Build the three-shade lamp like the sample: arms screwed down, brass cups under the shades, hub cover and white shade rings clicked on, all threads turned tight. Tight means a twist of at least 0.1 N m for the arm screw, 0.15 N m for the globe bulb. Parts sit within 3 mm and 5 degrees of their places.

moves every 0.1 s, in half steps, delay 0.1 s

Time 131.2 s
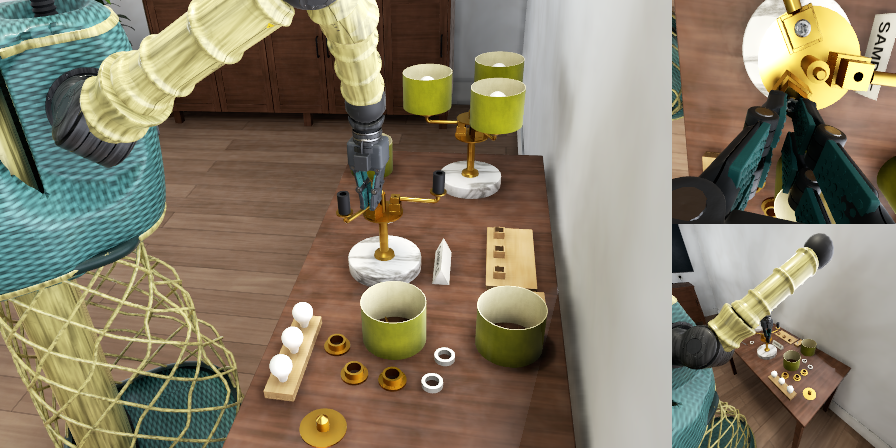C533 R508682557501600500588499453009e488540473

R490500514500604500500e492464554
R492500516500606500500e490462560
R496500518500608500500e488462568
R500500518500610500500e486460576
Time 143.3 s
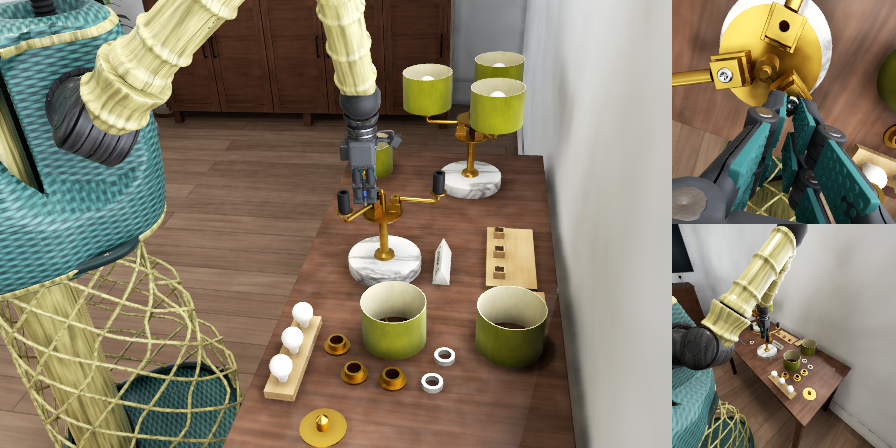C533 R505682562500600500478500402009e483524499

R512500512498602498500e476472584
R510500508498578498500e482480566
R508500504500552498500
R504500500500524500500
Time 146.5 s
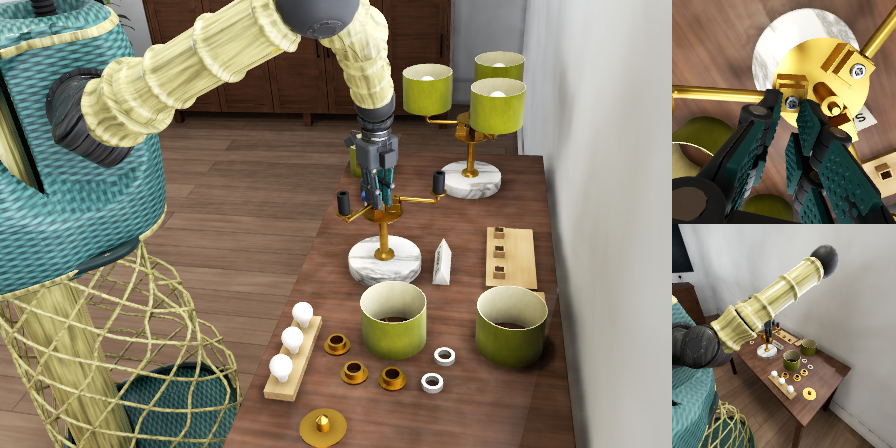C533 R513681557500600500578500563016e491550465

R502502506500458500492
R498502502500482500484
hold
R498502500
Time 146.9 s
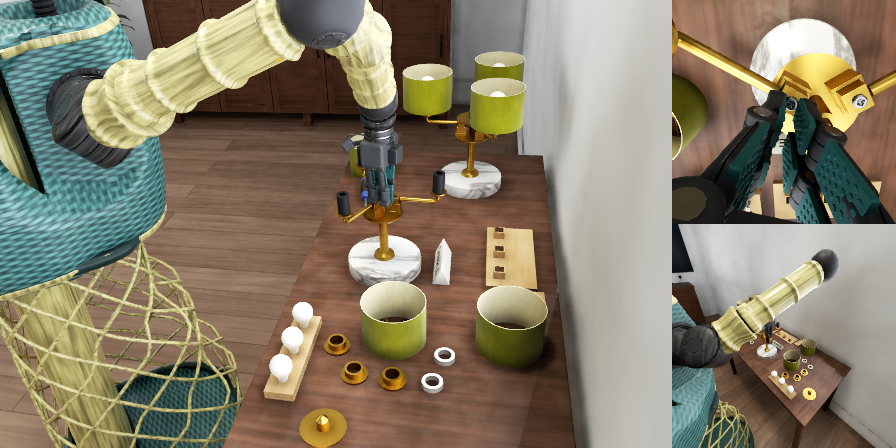C533 R514681558500600500552500585010e492553464

R498502498500510500500
R496502496500530500500
R492502494498556500500e498488508
R488502492498584500500e494480510
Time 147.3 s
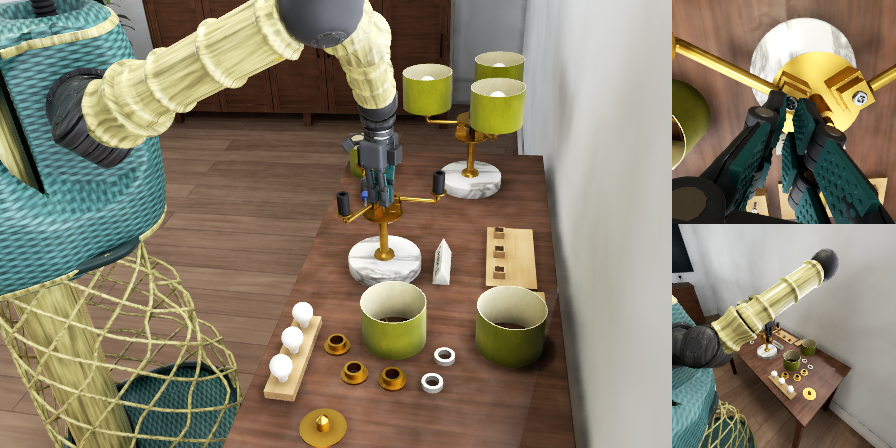C533 R514681558500600500560500580009e491552464

R484502492498600500500e492472516
R484502494498602500500e492470522
R482502498498602502500e494468526
R482502500498602502500e494466532
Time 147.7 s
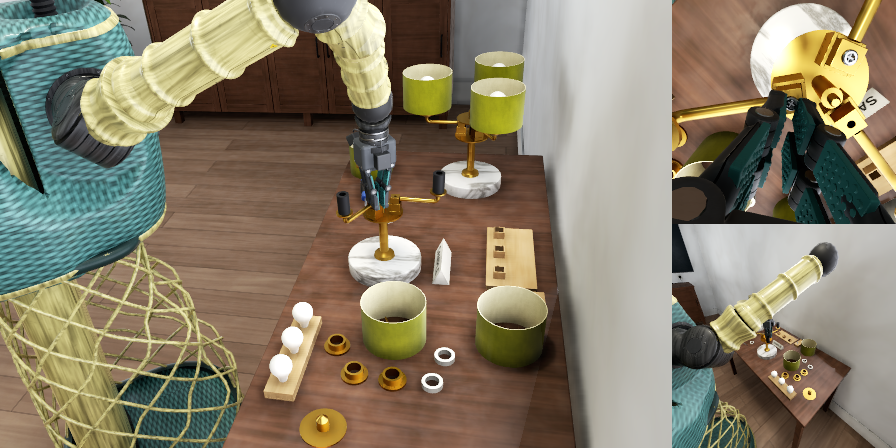C533 R512681556501600500597499526009e490547466

R484502504498602502500e494466536
R484502508500602502500e494466540
R486502510500602502500e494464548
R488502512500604502500e492464552
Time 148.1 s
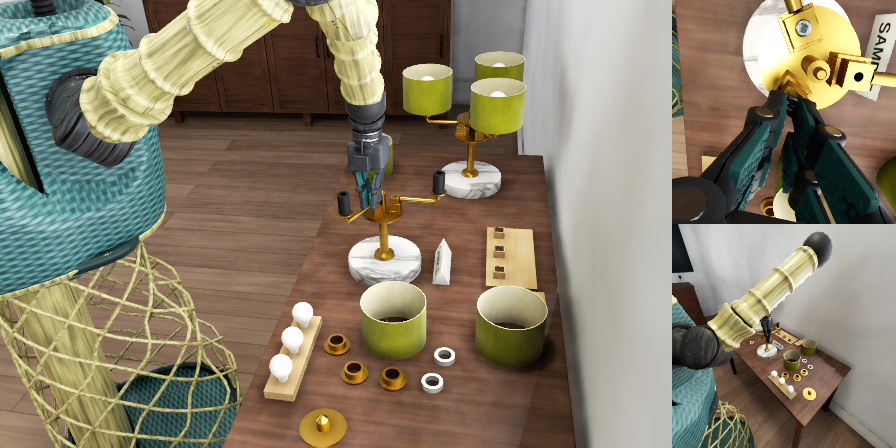C533 R508682557501600500588499453009e488539474

R490502514500606502500e490464558
R492502516498608500500e490462568
R496502518498610500500e488460574
R500502518500610500500e486460580
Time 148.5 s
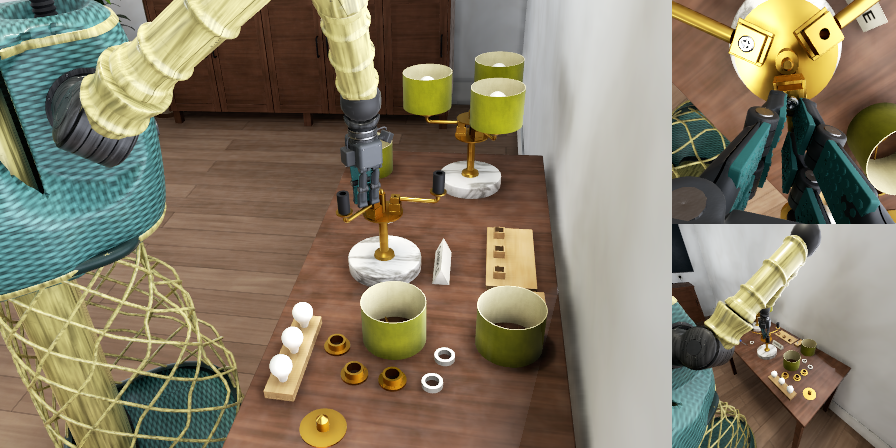C533 R506682560501600500530500405009e486531486

R504502518500612500500e482460586
R506502518500612500500e480462590
R510502516498610500500e476466590
R510502512498592498500e480474578
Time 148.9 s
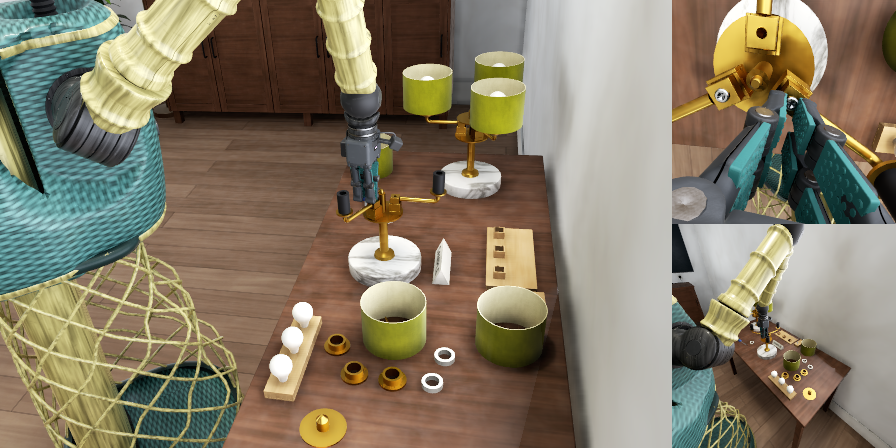C533 R506682563500600500451500413009e482523503

R508502506500566498500e484482554
R506502502500538498500e492490532
R502502500
R500502500500502500500
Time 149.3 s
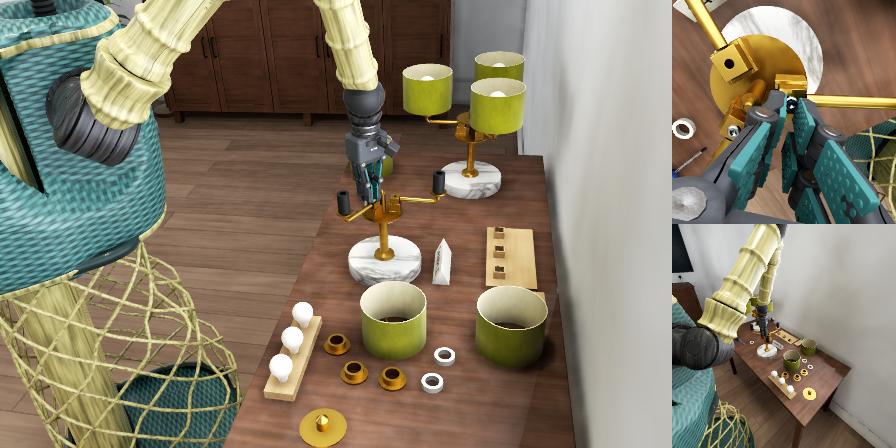C533 R508682565500600500414500448009e479519515

hold
R500502500500500500510
R500502500500500500506
hold
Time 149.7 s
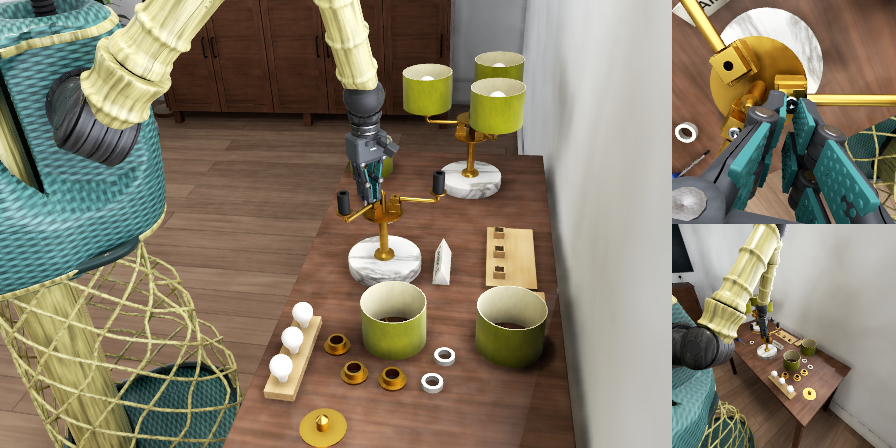C533 R508682565501600499414500450013e479518516

R500502500
hold
R498502498500486502500
R496502496500466502500
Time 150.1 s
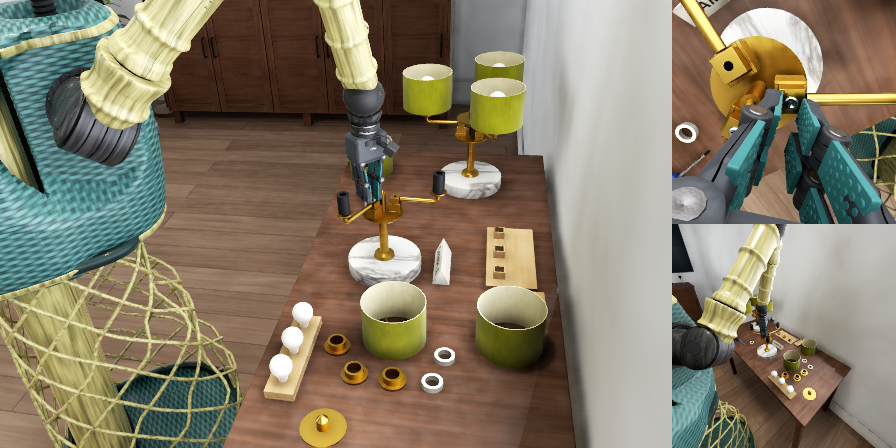C533 R508682565500600499414500449015e479518516

R492502494502436500500
R490502490502408500500e520526428
R490502486500392502500e526538408
R492502482500388502500e526544406
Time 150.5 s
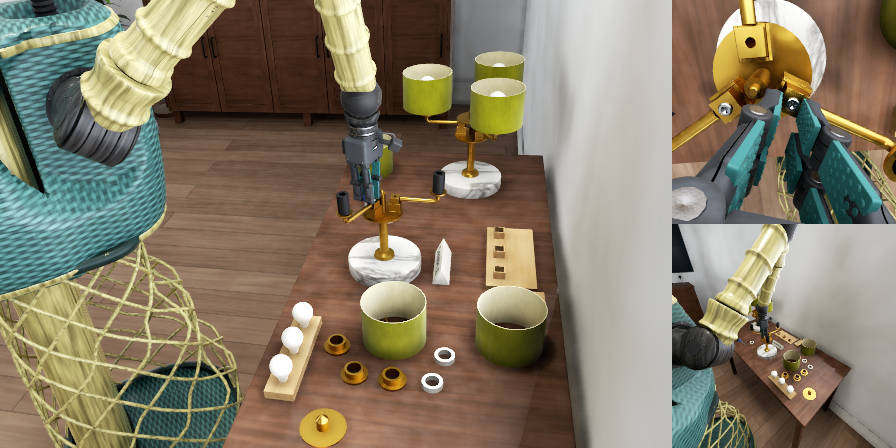C533 R506681564501600500451500413015e481521507

R496502482500388502500e524546410
R498502484500388502500e522548414
R502502484500390502500e518548422
R506502484500394502500e514546432
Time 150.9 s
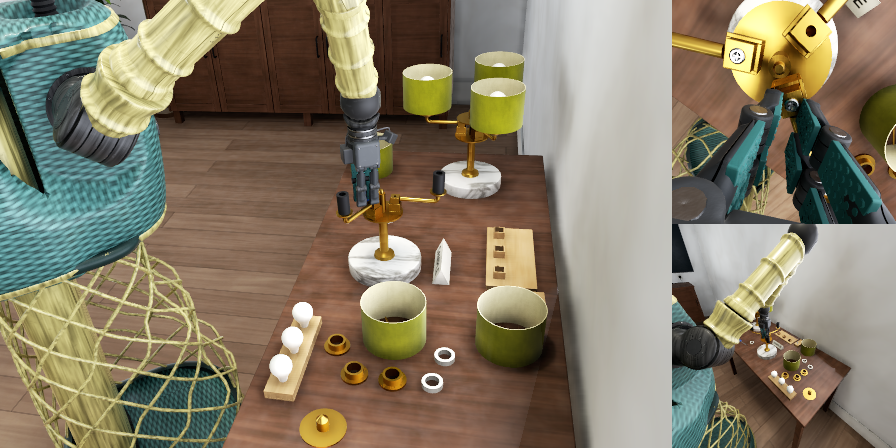C533 R506681560501600500532500405015e486530488

R508502486500396500500e512546440
R510502490498398500500e512544448
R512502494498400502500e512542458
R514502498500400502500e510538464
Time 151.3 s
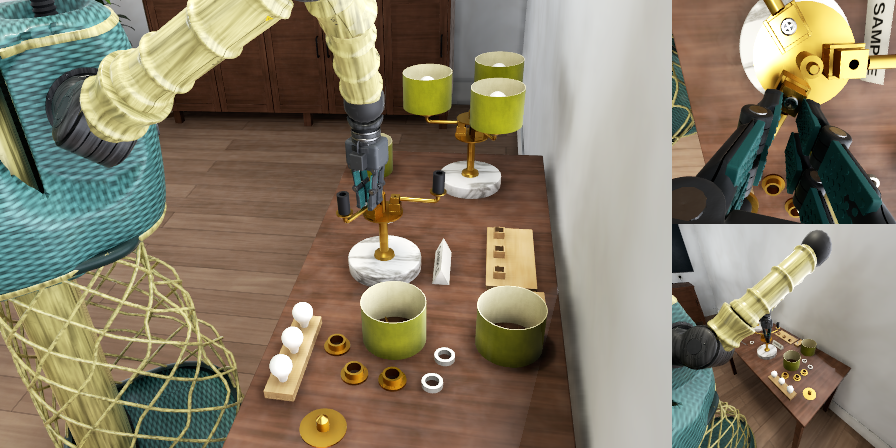C533 R508681557501600500589499454015e488539474

R516502498500400500500e508534470
R516504502500400500500e510532476
R514502504500400500500e510532482
R512504508500398500500e510530486
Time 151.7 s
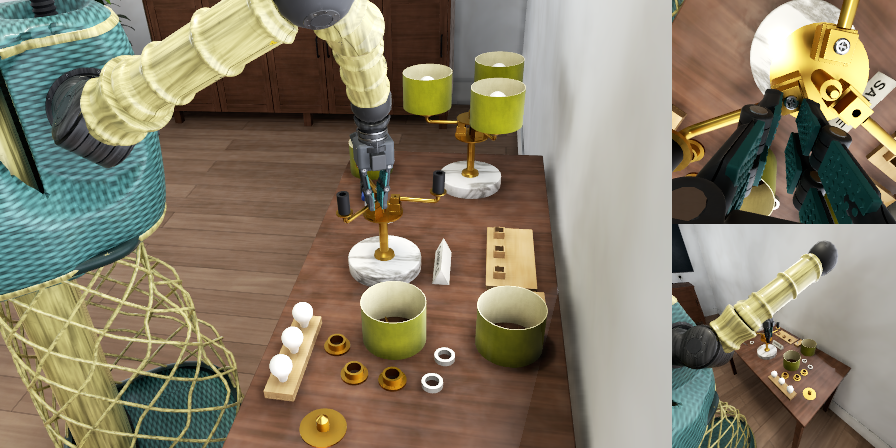C533 R512681556500600500596500527015e490547467

R512504510500398500500e510528490
R508504510500416502500e510522496
R504504508500442502485e508514500
R500502504500468500500e504508500
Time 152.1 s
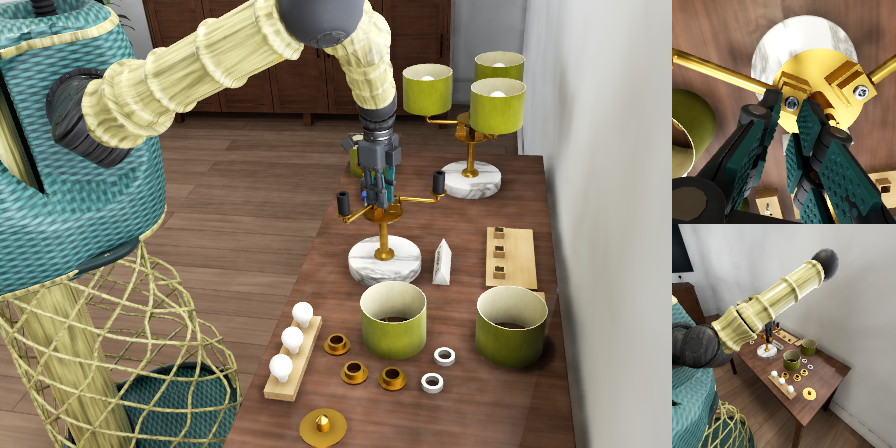C533 R514681558500600500559500580016e492552464

hold
R498502500
R498502500500502500500
R496502498500518500500
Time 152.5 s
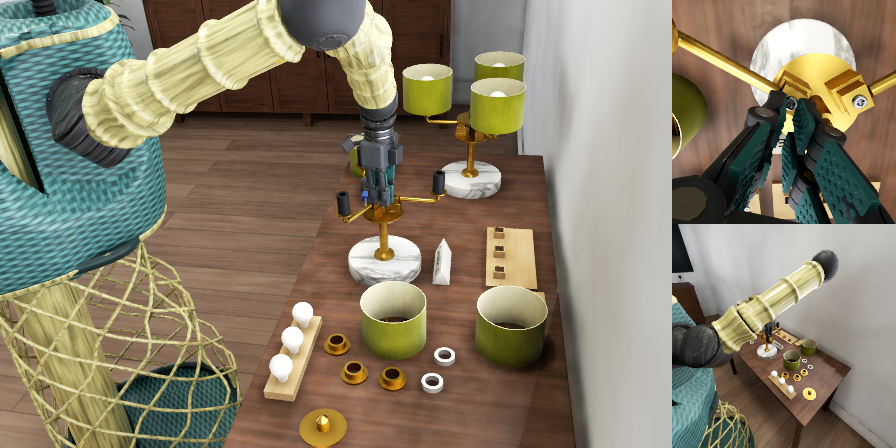C533 R514681558500600500552500586009e492553464

R494502494498540500500
R490502492498568500500e496484508
R486502492498592500500e494480508
R484502492498602500500e492474516
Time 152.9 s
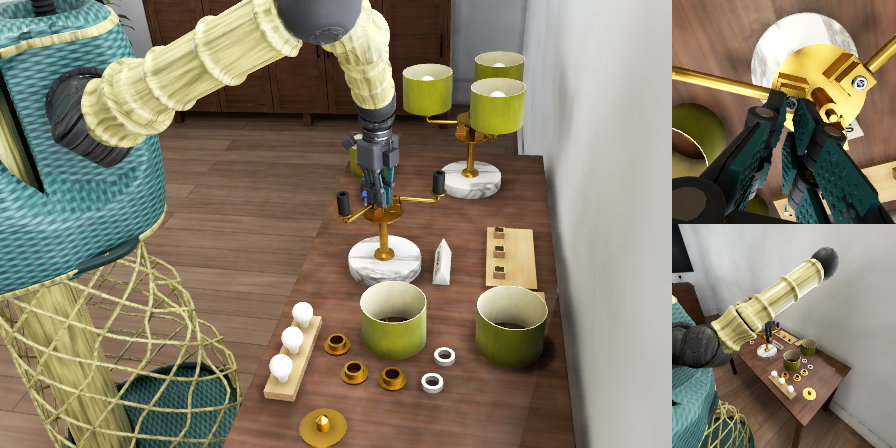C533 R513681557500600500579500561009e491551464

R482502496498602500500e492470522
R482502498498602502500e494470526
R482502502500602502500e494468532
R484502504500602502500e494468536
